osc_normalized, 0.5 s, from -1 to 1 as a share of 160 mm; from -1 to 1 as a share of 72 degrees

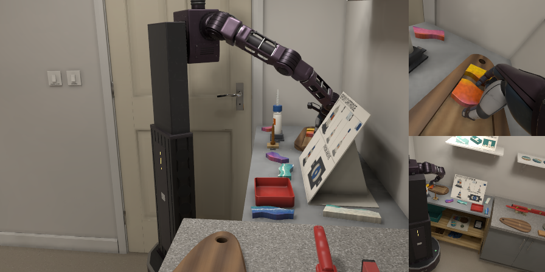R 490 -282 882, -21 21 -95, 71 70 0, 34, tips 12 6 105, 12 71 106, 5 36 56, -9 34 50, -19 35 45. Base. Camera -701 -1571 1330, 42 87 -26, 90 -44 -3

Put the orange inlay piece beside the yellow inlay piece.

[0.002, 0.001, 0.039, 0.099, -0.104, 0.001, 0.19, -0.001, 0.008, 0.000, 0.006, -0.001, 0.000, 0.000, 0.008, 0.022, 0.000, 0.001, 0.027, 0.004, 0.000, 0.015, 0.000, 0.000, 0.000]
